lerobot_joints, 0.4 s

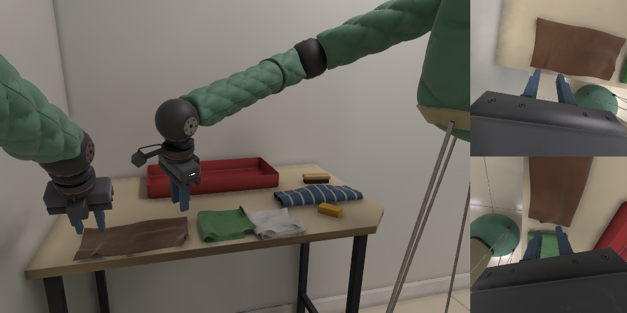R joints 70 -8 -105 87 59 -86 14, 574 333 100, 21 -11 -97, 98 -4 21, 28. L joints 53 82 -89 112 64 -33 11, 612 527 88, 38 -21 -90, -47 -88 0, 32. Torso joints 865. Base. Camera -55 697 417, 73 -62 -28, -65 -76 0
{"right_j1.pos": 70.4, "right_j2.pos": -7.7, "right_j3.pos": -104.9, "right_j4.pos": 87.2, "right_j5.pos": 59.3, "right_j6.pos": -85.8, "right_j7.pos": 14.0, "right_grip.pos": 26, "left_j1.pos": 52.8, "left_j2.pos": 82.5, "left_j3.pos": -89.0, "left_j4.pos": 111.6, "left_j5.pos": 64.3, "left_j6.pos": -33.3, "left_j7.pos": 10.7, "left_grip.pos": 29, "t1.pos": 865.5, "forward.pos": 0.0, "left.pos": 0.0, "turn_left.pos": 0.0}

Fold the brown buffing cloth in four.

{"right_j1.pos": 71.6, "right_j2.pos": -5.3, "right_j3.pos": -104.5, "right_j4.pos": 86.5, "right_j5.pos": 63.6, "right_j6.pos": -81.0, "right_j7.pos": -4.2, "right_grip.pos": 29, "left_j1.pos": 53.4, "left_j2.pos": 81.1, "left_j3.pos": -88.4, "left_j4.pos": 113.5, "left_j5.pos": 62.9, "left_j6.pos": -39.1, "left_j7.pos": 13.7, "left_grip.pos": 34, "t1.pos": 864.7, "forward.pos": 0.0, "left.pos": 0.0, "turn_left.pos": 0.0}
